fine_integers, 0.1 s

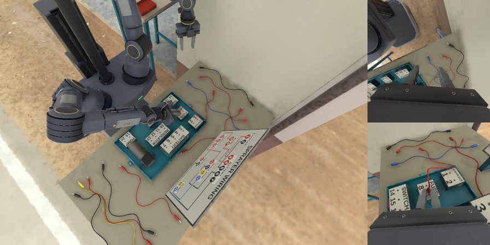R 419 124 74, 19 71 -68, 97 -26 0, 10. L 232 387 218, 17 -11 -98, 50 87 -1, 50. Base. Camera 689 -186 946, -22 31 -93, 73 68 5
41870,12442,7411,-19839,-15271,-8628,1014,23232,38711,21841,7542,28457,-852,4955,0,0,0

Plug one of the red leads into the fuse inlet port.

41868,12473,6935,-19846,-15277,-8630,38,23236,38711,21838,7543,28457,-842,4955,1,5,1
